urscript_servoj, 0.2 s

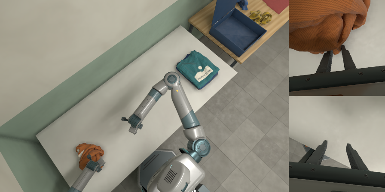R joints 101 26 -102 127 94 -79 78, 445 -65 1061, 0 0 -100, 37 -93 0, 62. L joints 83 59 -123 118 65 -59 68, 450 347 819, 0 0 -100, 1 -100 0, 28. Torso joints 800. Base. Camera 220 53 2425, 26 -23 -94, -67 -74 -1
servoj([1.7629, 0.4487, -1.7737, 2.2145, 1.6348, -1.3764, 1.3593]) # right
rq_move(132) # right
servoj([1.4401, 1.0296, -2.1382, 2.0622, 1.1346, -1.0230, 1.1848]) # left
rq_move(199) # left
set_torso([0.800])
set_base([0.000, 0.000, 0.0000])

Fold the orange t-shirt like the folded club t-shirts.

servoj([1.4382, 1.0298, -2.1385, 2.0590, 1.1356, -1.0202, 1.1817]) # left
rq_move(219) # left
